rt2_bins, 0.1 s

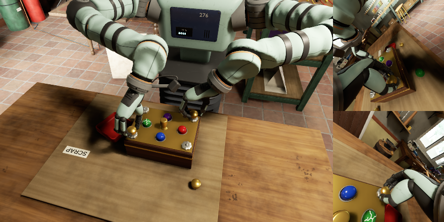R 606 -75 116, 0 0 -100, 88 -48 0, 18, tips 14 24 104, 20 55 105, 5 55 105. L 506 75 116, 0 1 -100, -30 95 1, 18, tips 12 -24 104, 21 -55 106, 5 -54 105. Base. Camera 946 119 558, -68 -20 -70, -26 97 -2

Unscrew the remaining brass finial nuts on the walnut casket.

0 128 128 128 129 128 168 245 128 128 128 128 128 128 128 128 128 128 128 128 128 127 168 246 128 128 128 128 128 128 128 128 128 128 128 128
